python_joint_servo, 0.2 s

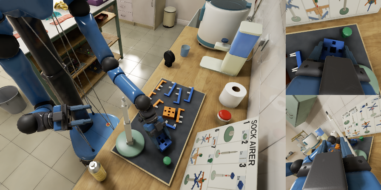R joints 29 4 130 78 -74 -21, 526 -225 1316, 75 66 5, 62 -67 -41, 45. L joints -22 48 46 -3 -49 4, 795 -68 1077, 67 -23 -71, -33 -95 0, 66. Torso joints 806. Base. Camera 889 -403 1832, -34 55 -76, 85 53 0
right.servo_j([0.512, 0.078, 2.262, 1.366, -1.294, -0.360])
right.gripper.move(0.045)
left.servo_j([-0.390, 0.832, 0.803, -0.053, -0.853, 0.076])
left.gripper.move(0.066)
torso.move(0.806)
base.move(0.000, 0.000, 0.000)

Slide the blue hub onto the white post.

left.servo_j([-0.385, 0.826, 0.948, -0.006, -0.990, 0.009])
left.gripper.move(0.053)
